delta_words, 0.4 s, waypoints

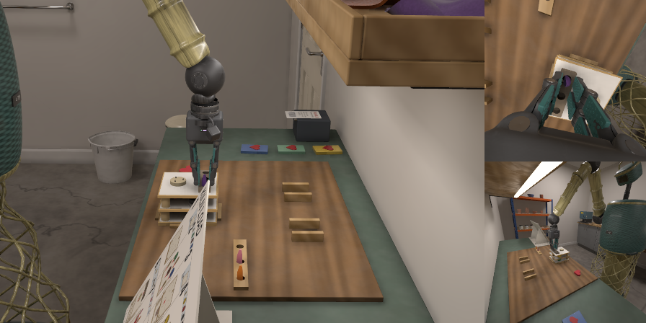R -78 536 1228, -1 100 0, -100 -1 -2, 21. Base. Camera 660, 1 38 93, 100 -2 0

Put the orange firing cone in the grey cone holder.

R right 12 up 40 near 38 ccw 1 open 3 B500500500
